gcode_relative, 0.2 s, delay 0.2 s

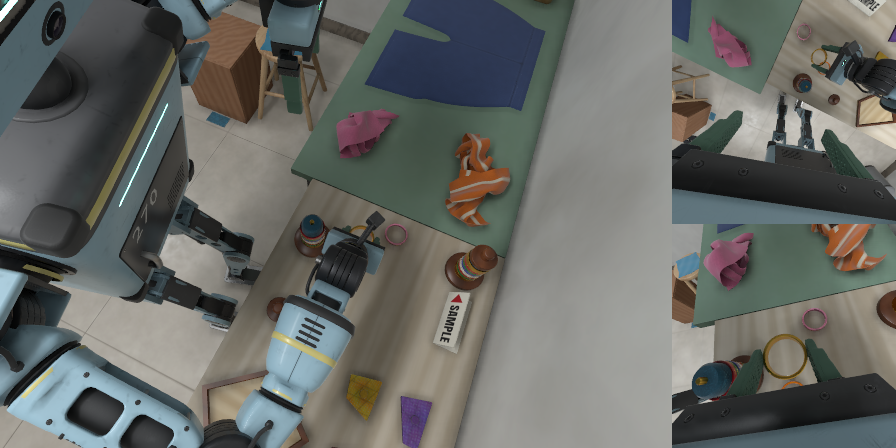R 466 52 923, 15 62 -77, 97 -23 0, 58. L 331 156 1258, 0 0 -100, 0 -100 0, 110. Base. Camera 434 -230 1641, -4 39 -92, 98 18 4

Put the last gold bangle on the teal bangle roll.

T1 G91 G1 X-39.1 Y4.5 Z8.1 A0.0 B0.0 C0.0 S49.8
